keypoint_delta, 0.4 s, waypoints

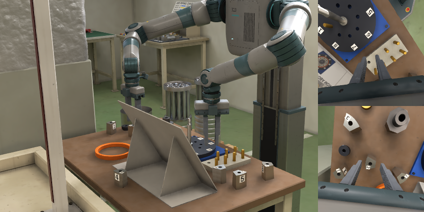R -137 645 2005, 0 100 0, 61 0 -79, 60. L 187 635 1666, 0 100 -1, 100 0 2, 29. Base. Camera 725, -1 28 96, 100 3 0

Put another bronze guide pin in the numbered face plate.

R500500500 L524512485501499502502500502 B500500500
